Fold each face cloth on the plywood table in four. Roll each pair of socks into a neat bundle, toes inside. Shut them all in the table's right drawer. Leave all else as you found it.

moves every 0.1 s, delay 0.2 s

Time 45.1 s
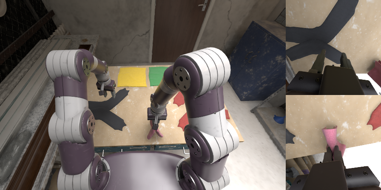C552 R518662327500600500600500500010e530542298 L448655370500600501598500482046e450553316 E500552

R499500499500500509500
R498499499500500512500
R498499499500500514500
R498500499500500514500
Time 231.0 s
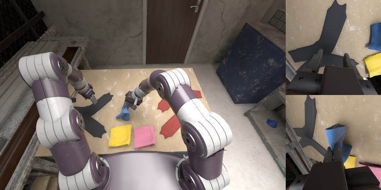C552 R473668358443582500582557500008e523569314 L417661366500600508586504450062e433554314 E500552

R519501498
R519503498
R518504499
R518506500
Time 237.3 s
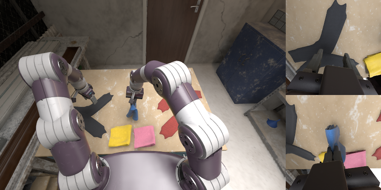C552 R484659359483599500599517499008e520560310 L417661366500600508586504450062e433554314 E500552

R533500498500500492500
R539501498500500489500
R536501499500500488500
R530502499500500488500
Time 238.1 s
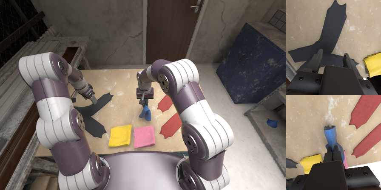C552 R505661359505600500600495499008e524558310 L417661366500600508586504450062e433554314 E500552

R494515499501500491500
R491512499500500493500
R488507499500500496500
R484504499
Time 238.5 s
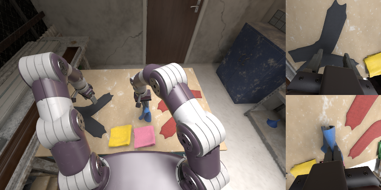C552 R505666358521598500598479499007e518564312 L417661366500600508586504450062e433554314 E500552

R482503499
R481503499
R481504499
R482505499500500502500
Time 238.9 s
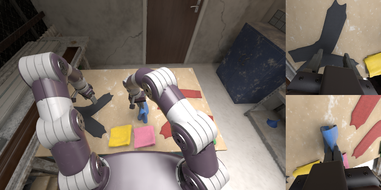C552 R498669358525597499597475499007e512568313 L417661366500600508586504450062e433554314 E500552

R484507499
R485508499501500502500
R487507499501500502500
R491504499
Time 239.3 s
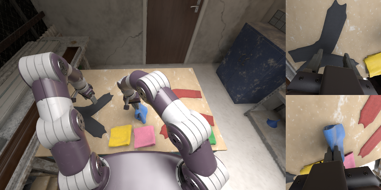C552 R490672359523597499597477499007e508572314 L417661366500600508586504450062e433554314 E500552

R496502499500500501500
hold
hold
hold
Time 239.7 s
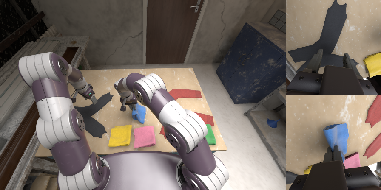C552 R486674359521598500598479499007e506575314 L417661366500600508586504450062e433554314 E500552

hold
hold
hold
R502498499
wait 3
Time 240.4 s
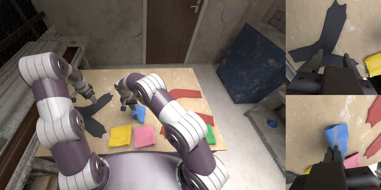C552 R486674359521598500598479499007e506575314 L417661366500600508586504450062e433554314 E500552

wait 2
R498501499
R494504499500501501500
R491506498501502502500
R489508498501502502500
R488509498501503502500
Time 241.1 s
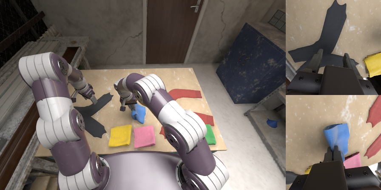C552 R484675359521598499598479499007e505576314 L417661366500600508586504450062e433554314 E500552

R488510498501503502500
R489511497501503502500
R490511497500503502500
R491511498501503502500
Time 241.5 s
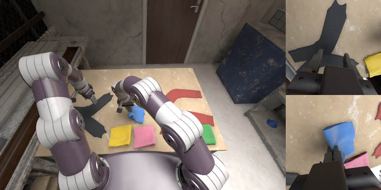C552 R479679358518598500598482495007e503580315 L417661366500600508586504450062e433554314 E500552

R492512498501503501500
R494510497501502501500
R496507497
R498503498500501501500
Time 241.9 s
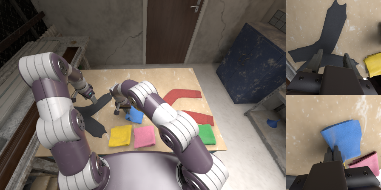C552 R475685357517599500598483491007e500585315 L417661366500600508586504450062e433554314 E500552

R500500499
hold
hold
R501499499500500500540
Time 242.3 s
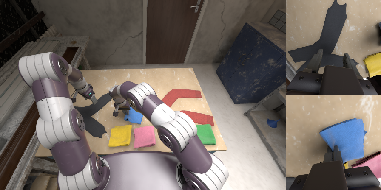C552 R473687357516599500598484489007e499587315 L417661366500600508586504450062e433554314 E500552

R501499499500500500540
R501499499500500500537
hold
hold
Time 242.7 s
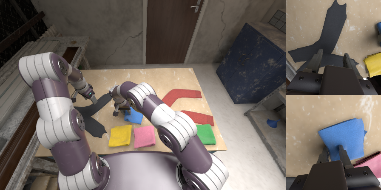C552 R473687357516599500598484489047e499587315 L417661366500600508586504450062e433554314 E500552

hold
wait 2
R500495499
R499491499
R498486499500500501500
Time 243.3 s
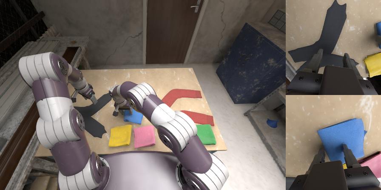C552 R473687357516599499598484489055e499587315 L417661366500600508586504450062e433554314 E500552

R498483499
R499482499500500501500
R501482499500500501500
R506481500500499503500
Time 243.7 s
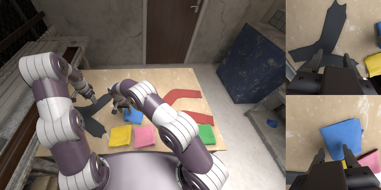C552 R472681357515599500598485489055e500583314 L417661366500600508586504450062e433554314 E500552

R513480500500497505500
R524479500500496506500
R535479500499496505500
R541481501499496505500
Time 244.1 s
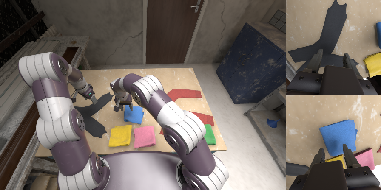C552 R476673357509600500599491492055e504575313 L417661366501600508586504450062e434554314 E500552

R543485501500495506500
R542492500500492505500
R540497499500489504500
R539499499500486504500
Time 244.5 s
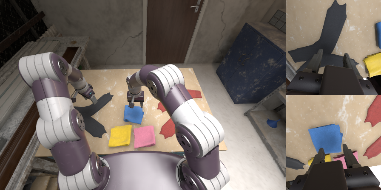C552 R493666358500600501600500500055e517563311 L417661366501600508586504450062e433554314 E500552

R539499499501484504500
R540499499501484504500
R541499499501484504500
R542499499501484503500
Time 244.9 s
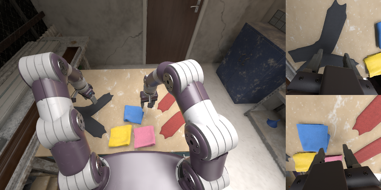C552 R510665358493600501597506522055e528558311 L417661366501600508586504450062e433554314 E500552

R541500499501485503500
R534500499501487503500
R524499499501491502500
R513499499500495500500
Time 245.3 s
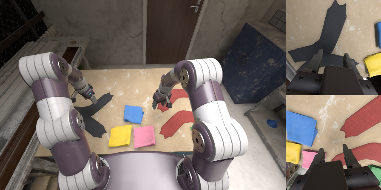C552 R527665358487599500589511544055e539556311 L417661366500600508586504450062e433554314 E500552

hold
R501500499500500500500
R500499499
hold
